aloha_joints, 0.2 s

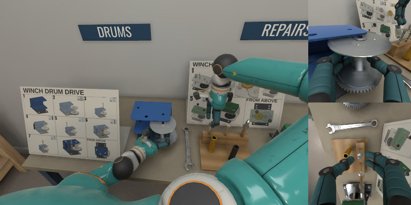R joints 93 96 -87 106 -79 76 -140, 424 -423 146, -1 0 -100, 98 -22 -1, 26, tips 0 -22 145, 12 21 146, -12 21 146. L joints 44 4 -60 93 -29 -40 146, 455 -232 73, 72 -66 -19, -68 -74 -2, 32, tips 0 24 144, 12 -26 146, -12 -25 146. Torso joints 463. Base. Camera -11 -182 648, 75 -4 -66, -10 -99 -6
[0.759, 0.063, -1.055, 1.620, -0.510, -0.706, 2.543, 0.25, 0.000, 0.024, 0.144, 0.012, -0.026, 0.146, -0.012, -0.025, 0.146, 1.618, 1.683, -1.522, 1.843, -1.371, 1.326, -2.442, 0.20, 0.000, -0.022, 0.145, 0.012, 0.021, 0.146, -0.012, 0.021, 0.146, 0.463, 0.000, 0.000, 0.000]

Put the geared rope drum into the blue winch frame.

[0.803, 0.056, -1.029, 1.558, -0.484, -0.668, 2.550, 0.14, 0.000, -0.013, 0.125, 0.012, 0.006, 0.133, -0.012, 0.007, 0.132, 1.597, 1.676, -1.534, 1.852, -1.391, 1.290, -2.434, 0.25, 0.000, -0.025, 0.146, 0.012, 0.024, 0.147, -0.012, 0.024, 0.147, 0.464, 0.000, 0.000, 0.000]
